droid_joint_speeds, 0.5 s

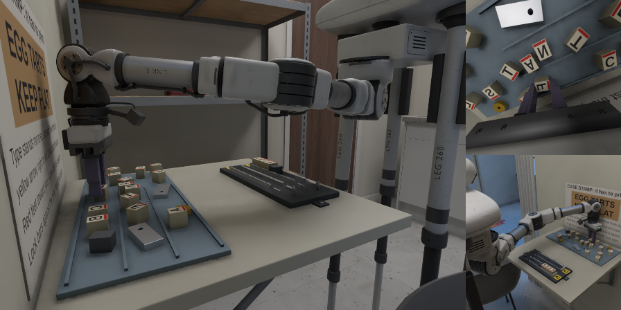R joints -23 94 86 54 89 96 163, 909 -54 34, 0 0 -100, 26 97 0, 25. Torso joints 587. Base. Camera 913 515 194, -45 -87 -20, -88 47 -2

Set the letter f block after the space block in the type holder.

[-0.15, 0.10, -0.07, 0.28, -0.08, 0.10, -0.37, 0.86, 0.000, 0.000, 0.000, 0.000]
